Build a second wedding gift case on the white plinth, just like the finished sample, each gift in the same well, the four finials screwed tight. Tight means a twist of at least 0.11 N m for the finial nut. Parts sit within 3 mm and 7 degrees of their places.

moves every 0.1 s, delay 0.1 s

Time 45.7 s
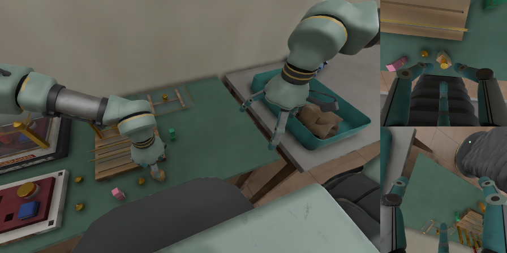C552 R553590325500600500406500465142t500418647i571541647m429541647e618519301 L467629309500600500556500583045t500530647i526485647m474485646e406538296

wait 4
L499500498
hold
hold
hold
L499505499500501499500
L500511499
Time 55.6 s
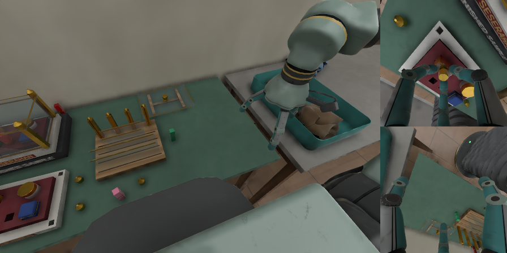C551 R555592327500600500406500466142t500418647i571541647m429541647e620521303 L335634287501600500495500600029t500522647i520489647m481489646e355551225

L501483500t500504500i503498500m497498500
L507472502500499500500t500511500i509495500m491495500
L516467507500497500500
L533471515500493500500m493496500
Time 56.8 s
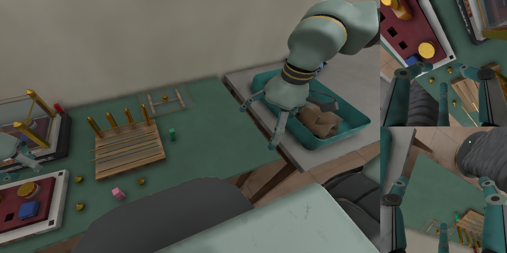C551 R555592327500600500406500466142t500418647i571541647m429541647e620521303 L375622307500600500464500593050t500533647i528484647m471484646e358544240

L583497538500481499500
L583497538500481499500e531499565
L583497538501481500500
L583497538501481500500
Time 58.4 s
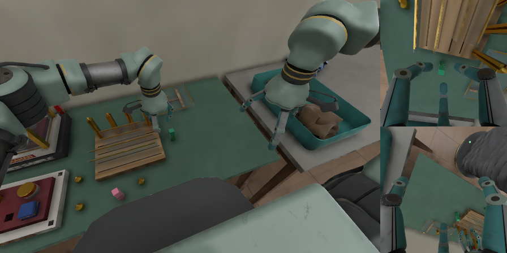C552 R553590324500600500406500465142t500418647i571541647m429541647e618519301 L469623350500600500410500543050t500533647i528484647m471484646e417549302

L525525511501494500500
L515515506
hold
hold
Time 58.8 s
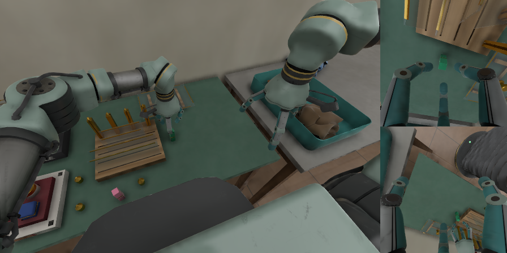C552 R553590324500600500406500465142t500418647i571541647m429541647e618519300 L477631354500600500407500537050t500533647i528484647m471484646e428556305

hold
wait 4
L498499498
hold
hold
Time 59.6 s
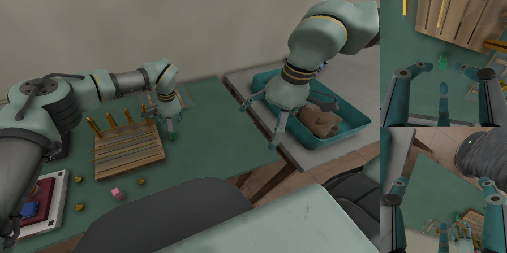C552 R553590325500600500406500465142t500418647i571541647m429541647e618519301 L477631354500600500407500537050t500533647i528484647m471484646e429557305

hold
hold
L499505499500499500500
L499512499500498500500
L500522499
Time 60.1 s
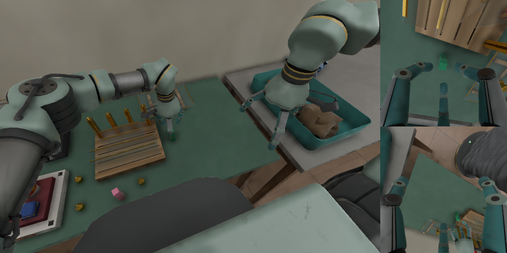C552 R553590325500600500406500465142t500418647i571541647m429541647e618519301 L477632354500600500407500537050t500533647i528484647m471484646e429557305

L500527499
L500526498500499499500
L499520499
L499512498
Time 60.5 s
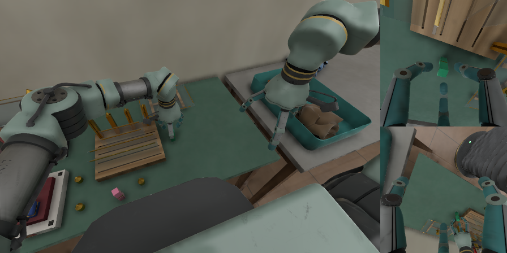C552 R553590325500600500406500465142t500418647i571541647m429541647e618519301 L477640354500600500406500535050t500533647i528484647m471484646e430562305

L499506499
hold
Lt500495500i496502500m503502500
Lt500488500i490506500m510506500
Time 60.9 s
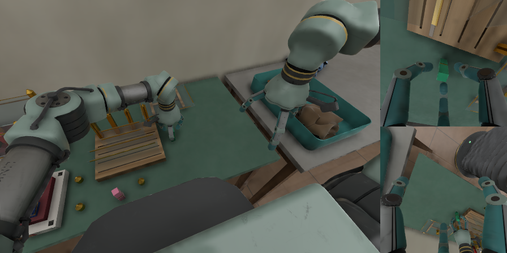C552 R553590325500600500406500465142t500418647i571541647m429541647e618519301 L477642354500600500406500535050t500533647i528484647m471484646e430564304

Lt500487500i490506500
Lt500487500i489506500m510506500
Lt500494500i490506500m511506500
Lt500494500i495503500m504502500
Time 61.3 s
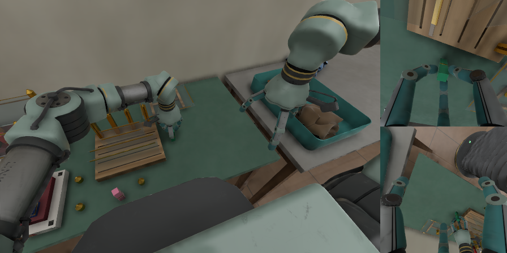C552 R553590325500600500406500465142t500418647i571541647m429541647e618519301 L477642354500600500406500535024t500518647i518490647m481489647e430565304

Lt500498499i498501499m501500499
Lt500493497i494503496m505503497
Lt500490495i488507493m511507494
Lt500488494i485509492m514509492
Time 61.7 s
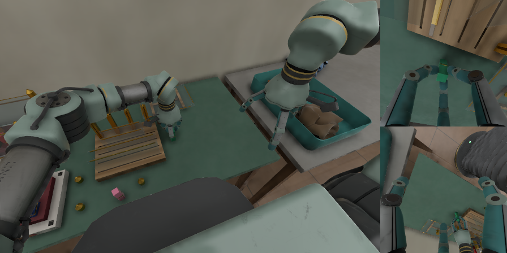C552 R553590325500600500406500465142t500418647i571541647m429541647e618519301 L477642354500600500406500535021t500517647i516490647m483490647e430565304

L500498498i486509493
L500492498m513508493
L499485499i487508493
L499479499
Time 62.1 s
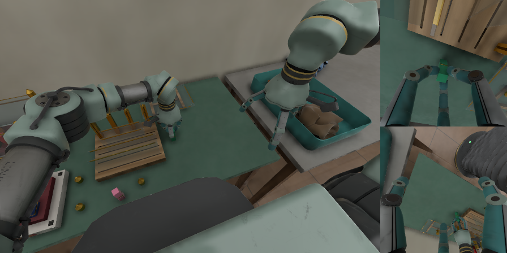C552 R553590325500600500406500465142t500418647i571541647m429541647e618519301 L477641354500600500406500535019t500516646i515491647m484491646e430564304

L499477499
L499482498
hold
L500495498
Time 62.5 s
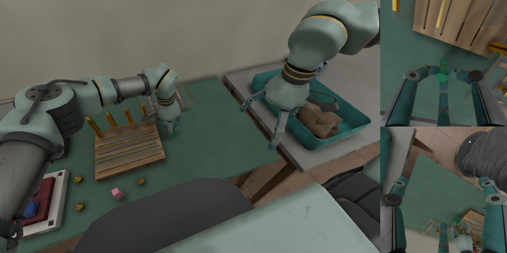C552 R553590325500600500406500465142t500418647i571541647m429541647e618519301 L477635354500600500406500535019t500516646i515491646m484490646e429560305

hold
hold
hold
L497491497
L493482494
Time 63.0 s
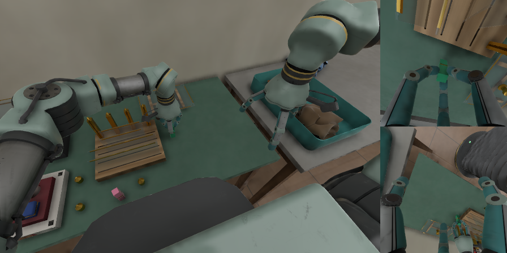C552 R553590325500600500406500465142t500418647i571541647m429541647e618519301 L477634354500600500406500535019t500516646i515491646m484490646e429559305

L485463490
L479448485
L474436483
L472434481500501500500
